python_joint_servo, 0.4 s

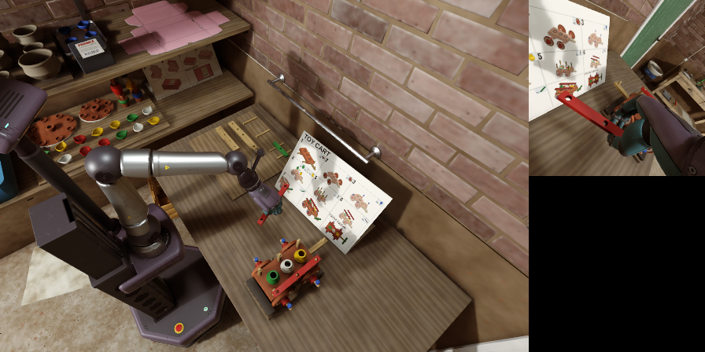R joints -19 5 -42 100 -28 50 59, 468 -224 996, 3 0 -100, 39 -92 1, 14, tips 15 31 124, 24 60 125, 6 59 125, -10 43 56, -22 42 51. Torso joints 524. Base. Camera 169 -610 1865, 34 48 -81, 81 -58 -1
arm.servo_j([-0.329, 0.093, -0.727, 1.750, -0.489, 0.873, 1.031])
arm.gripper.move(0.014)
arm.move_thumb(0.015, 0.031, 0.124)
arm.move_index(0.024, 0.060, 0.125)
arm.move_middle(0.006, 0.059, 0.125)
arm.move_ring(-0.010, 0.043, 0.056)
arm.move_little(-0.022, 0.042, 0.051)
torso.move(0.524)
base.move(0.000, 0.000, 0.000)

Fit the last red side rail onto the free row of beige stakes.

arm.servo_j([-0.175, 0.098, -0.830, 1.682, -0.433, 0.919, 0.948])
arm.gripper.move(0.000)
arm.move_thumb(0.016, 0.041, 0.122)
arm.move_index(0.023, 0.055, 0.124)
arm.move_middle(0.006, 0.054, 0.123)
arm.move_little(-0.021, 0.042, 0.051)
